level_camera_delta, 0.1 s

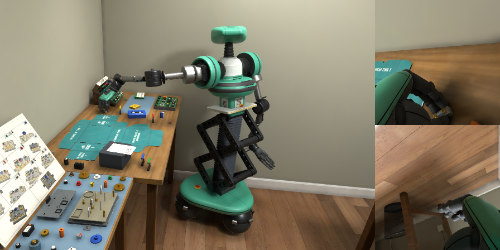R 672 1095 1853, 38 1 -92, 61 75 26, 96, tips 15 -12 123, 21 106 124, 4 106 125, -13 107 122, -28 104 102. L -487 731 1796, 0 100 -1, 73 1 68, 8, tips 15 -36 124, 24 -59 126, 7 -59 125, -10 -40 63, -21 -39 56. Base. Camera 1546, 3 41 91, 100 -7 0

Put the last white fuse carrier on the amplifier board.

Rt500500500i500500500m500500500r500500500l500500500 L500494500500500500492t501488496i499506498m499506497r500500498l501500499 B500500500
